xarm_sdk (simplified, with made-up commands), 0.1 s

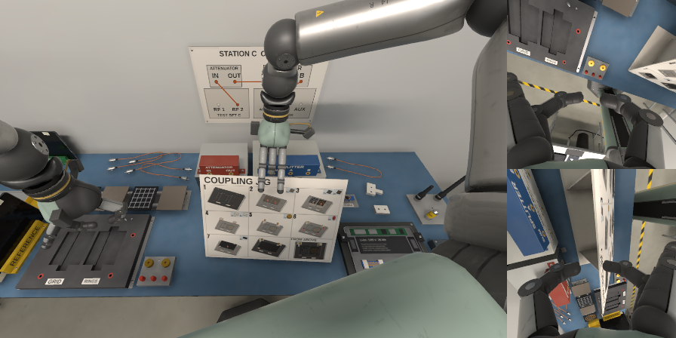R 463 -171 288, -20 9 -98, -91 34 22, 30, tips 0 -24 129, 23 102 129, 0 23 131, -23 102 129. L 414 251 283, 0 0 -100, 0 -100 0, 22, tips 0 21 129, 23 -103 129, 0 -19 131, -23 -103 129. Base. Head -17 51. Camera 128 -21 726, 60 -18 -78, -29 -96 0
right.set_servo_cartesian([463.3, -171.1, 288.2, 167.5, 0.6, -110.8])
right.set_gripper_position(202)
right.move_thumb(0.0, -24.4, 129.1)
right.move_index(23.0, 102.4, 129.4)
right.move_middle(0.0, 23.2, 131.0)
right.move_ring(-23.0, 102.5, 129.4)
left.set_servo_cartesian([414.0, 250.7, 283.1, 179.9, 0.2, 0.1])
left.set_gripper_position(150)
left.move_thumb(0.0, 21.1, 128.7)
left.move_index(23.0, -102.6, 129.1)
left.move_middle(0.0, -18.8, 130.6)
left.move_ring(-23.0, -102.7, 129.1)
base.move(0.0, 0.0, 0.0)
head.move(-16.6, 50.7)

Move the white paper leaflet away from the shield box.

right.set_servo_cartesian([463.1, -171.4, 288.5, 167.4, 0.5, -110.6])
right.move_thumb(0.0, -24.2, 129.4)
right.move_index(23.0, 102.8, 129.2)
right.move_middle(0.0, 23.4, 130.9)
right.move_ring(-23.0, 102.8, 129.2)
left.set_servo_cartesian([413.8, 250.4, 283.3, 180.0, 0.1, 0.1])
left.move_thumb(0.0, 21.1, 128.4)
left.move_index(23.0, -102.8, 129.4)
left.move_middle(0.0, -18.8, 130.5)
left.move_ring(-23.0, -102.8, 129.4)
